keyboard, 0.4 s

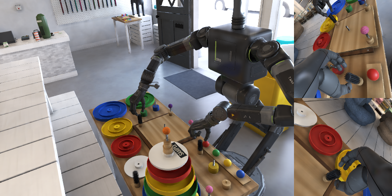R -122 722 1158, 0 100 0, -79 0 -61, 33, tips 15 22 124, 24 70 125, 6 70 125, -10 41 63, -22 40 55. L 192 740 898, 0 100 0, 83 1 -56, 39, tips 15 -20 124, 24 -74 125, 6 -74 125, -10 -40 66, -21 -39 60. Base. Camera 845, -5 48 88, 99 10 0

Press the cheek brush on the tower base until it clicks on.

R> s1 x10 thumb 0 6 0 index 0 -4 1 middle 1 -4 0 little 0 0 4 L> x1
